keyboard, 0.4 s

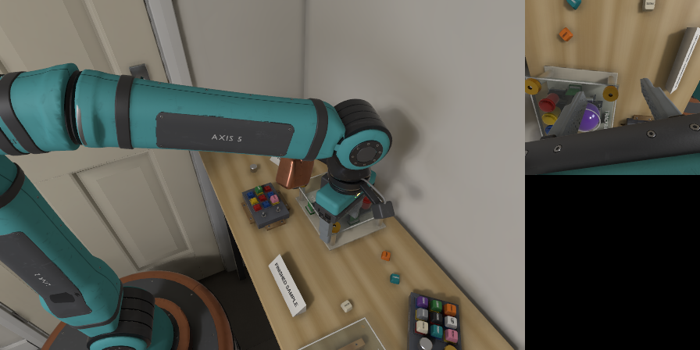R 117 530 388, 0 100 1, -75 0 -66, 76. Camera 632, -5 70 71, 100 7 0

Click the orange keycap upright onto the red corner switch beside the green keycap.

> d70 f42 s31 q20
